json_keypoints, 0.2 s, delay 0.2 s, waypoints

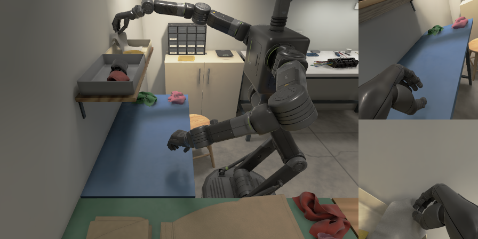R 771 -311 1262, 42 0 -91, 91 0 42, 0, tips 15 42 123, 21 56 125, 4 57 125, -13 51 122, -28 53 109. L 414 285 902, 0 -28 -96, -71 67 -20, 22, tips 15 -28 125, 21 -65 125, 4 -66 126, -13 -66 122, -28 -68 109. Base. Camera 430 1033 1538, -1 -84 -55, -100 1 0
{"right": {"points": [719.6, -311.4, 1370.3, 761.5, -311.1, 1257.4, 779.6, -311.0, 1265.9], "thumb": [15.2, 41.7, 122.9], "index": [21.2, 56.4, 125.4], "middle": [4.2, 57.1, 125.1], "ring": [-12.7, 51.4, 121.8], "little": [-27.9, 53.4, 109.4]}, "left": {"points": [413.1, 319.3, 1017.2, 398.5, 299.7, 897.8, 428.6, 271.2, 906.3], "thumb": [15.0, -28.2, 124.5], "index": [21.0, -65.2, 125.3], "middle": [3.7, -65.8, 125.5], "ring": [-12.8, -66.0, 121.5], "little": [-28.0, -68.0, 109.1]}, "base": [0.0, 0.0, 0.000]}

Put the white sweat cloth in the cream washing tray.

{"right": {"points": [728.4, -311.2, 1358.6, 772.2, -311.4, 1246.4, 790.2, -311.5, 1255.2], "thumb": [16.1, 51.4, 119.3], "index": [20.6, 50.1, 123.0], "middle": [4.4, 52.4, 123.1], "ring": [-12.7, 52.7, 121.8], "little": [-27.8, 54.4, 109.4]}, "left": {"points": [413.2, 319.6, 1017.1, 398.8, 299.8, 897.8, 428.5, 271.7, 906.2], "thumb": [15.2, -28.9, 124.7], "index": [21.0, -64.4, 125.3], "middle": [3.8, -65.0, 125.5], "ring": [-12.7, -65.1, 121.5], "little": [-27.9, -67.2, 109.1]}, "base": [0.3, 0.0, 0.000]}
